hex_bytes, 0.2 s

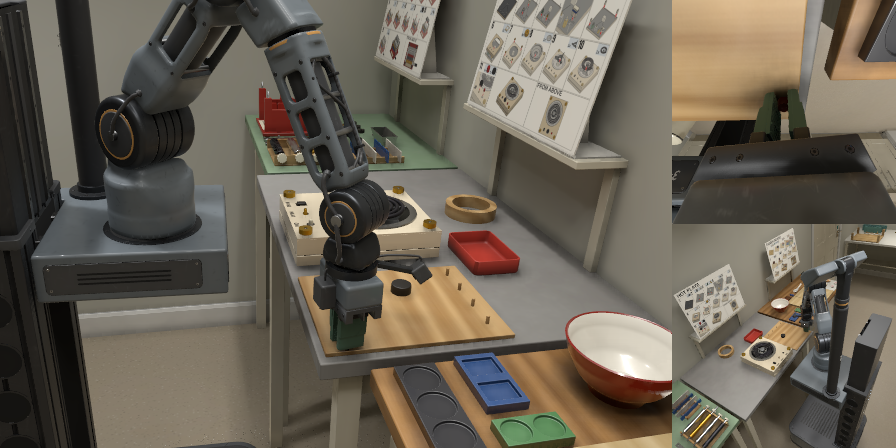R 37 478 717, 0 100 -1, 39 -1 -92, 13. Base. Camera 501, 2 40 92, 100 -5 0

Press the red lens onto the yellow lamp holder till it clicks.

8008017DB800800800FF3800800800
